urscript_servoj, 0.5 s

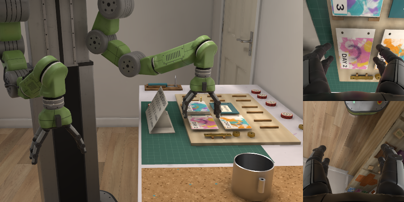R joints -10 -30 63 82 117 152 37, 405 -140 30, 0 0 -100, 0 100 0, 126, tips 18 -74 147, 18 74 147, -18 74 147, -18 -74 147. L joints 36 -27 76 64 120 148 -33, 377 417 54, 0 0 -100, 45 90 0, 107, tips 18 62 147, 18 -61 147, -18 -61 147, -18 62 147. Torso joints 670. Base. Camera 1339 -315 490, -84 45 -31, 47 88 0
servoj([-0.1751, -0.5320, 1.0972, 1.4306, 2.0366, 2.6498, 0.6412]) # right
rq_move(0) # right
set_thumb([0.018, -0.074, 0.147]) # right
set_index([0.018, 0.074, 0.147]) # right
set_middle([-0.018, 0.074, 0.147]) # right
set_ring([-0.018, -0.074, 0.147]) # right
servoj([0.6361, -0.4783, 1.3231, 1.1190, 2.0931, 2.5758, -0.5728]) # left
rq_move(39) # left
set_thumb([0.018, 0.062, 0.147]) # left
set_index([0.018, -0.061, 0.147]) # left
set_middle([-0.018, -0.061, 0.147]) # left
set_ring([-0.018, 0.062, 0.147]) # left
set_torso([0.670])
set_base([0.000, 0.000, 0.0000])

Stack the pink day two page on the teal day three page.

servoj([-0.1753, -0.5315, 1.0970, 1.4297, 2.0366, 2.6497, 0.6414]) # right
servoj([0.6456, -0.4502, 1.2443, 1.1452, 2.1418, 2.5192, -0.5358]) # left
rq_move(38) # left
set_thumb([0.018, 0.061, 0.147]) # left
set_index([0.018, -0.062, 0.147]) # left
set_middle([-0.018, -0.062, 0.147]) # left
